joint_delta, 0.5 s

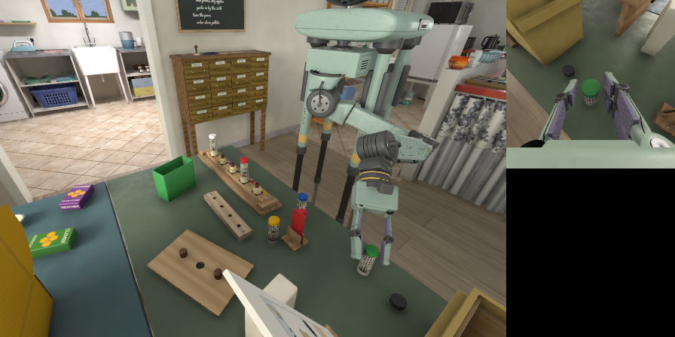R joints -107 73 79 122 133 70 -43, 667 394 61, 67 38 -64, 49 -87 0, 42. Torso joints 594. Camera 1077 440 472, -61 -58 -53, -70 72 1

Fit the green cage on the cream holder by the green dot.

R497495506500507496501478
